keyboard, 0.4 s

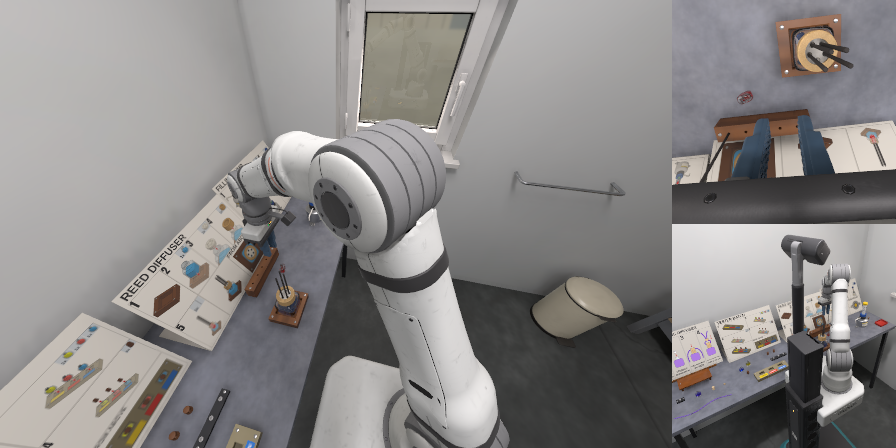R -192 510 409, 1 100 -1, -25 -1 -97, 24. Base. Camera 766, 0 71 71, 100 0 0

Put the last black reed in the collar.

> a38 f4 w78
